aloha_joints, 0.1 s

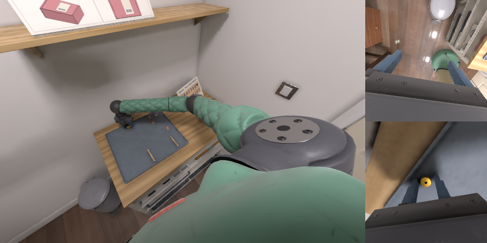R joints 55 26 -73 79 59 -84 89, 842 -92 17, 0 0 -100, -64 -77 0, 38. L joints -9 84 3 129 81 -89 38, 523 506 284, 0 0 -100, 0 -100 0, 110. Torso joints 827. Base. Head -38 49. Camera 123 -44 782, 50 -41 -76, -62 -78 1
[-0.163, 1.458, 0.052, 2.244, 1.409, -1.551, 0.663, 1.00, 0.964, 0.456, -1.272, 1.375, 1.035, -1.469, 1.552, 0.35, 0.827, 0.000, 0.000, 0.000, -0.672, 0.862]

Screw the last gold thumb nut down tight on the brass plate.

[-0.162, 1.458, 0.051, 2.243, 1.408, -1.551, 0.663, 1.00, 0.964, 0.456, -1.272, 1.375, 1.035, -1.470, 1.552, 0.12, 0.827, 0.000, 0.000, 0.000, -0.670, 0.862]
